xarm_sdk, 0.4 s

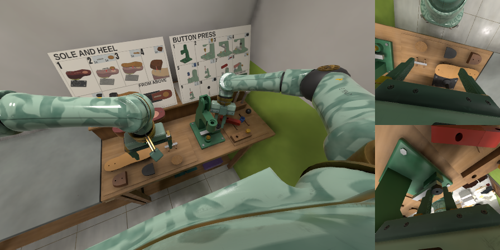R 425 -310 76, -36 22 -91, -52 -85 0, 27. L 348 21 181, 0 0 -100, 0 100 0, 110. Base. Camera 129 -25 601, 55 -21 -81, -35 -94 0
right.set_servo_cartesian([425.5, -309.9, 76.3, 179.7, 24.9, -31.6])
right.set_gripper_position(209)
left.set_servo_cartesian([348.0, 20.9, 181.4, -179.7, 0.1, 180.0])
left.set_gripper_position(850)
base.move(0.0, 0.0, 0.0)

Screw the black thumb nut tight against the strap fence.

right.set_servo_cartesian([426.0, -309.7, 75.7, 180.1, 24.5, -83.8])
right.set_gripper_position(138)
left.set_servo_cartesian([347.6, 20.5, 181.5, -179.7, 0.2, 180.0])
